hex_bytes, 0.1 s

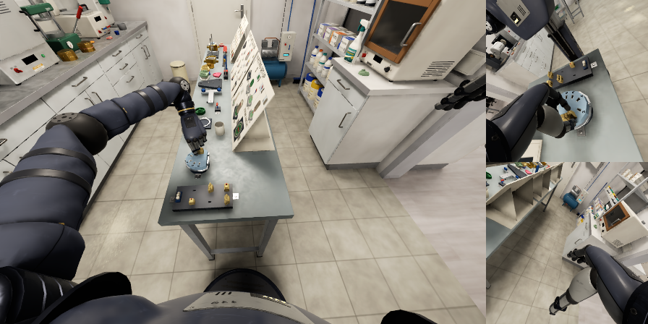R 411 179 248, 0 100 0, 10 0 99, 96, tips 15 -12 123, 21 106 124, 4 106 125, -13 107 122, -28 104 102. L -188 456 444, 0 100 0, -40 0 92, 10, tips 15 -29 124, 16 -63 125, 6 -45 63, -10 -42 56, -22 -41 51. Base. Head 6 50. Camera 527, 0 77 64, 100 0 0

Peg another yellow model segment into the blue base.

8008008008008008000008008008008008008008008008008008008008008008007FA7EC7B18018017E5DEA8008008008017F180080080080D80180C81480281381A800800800800800
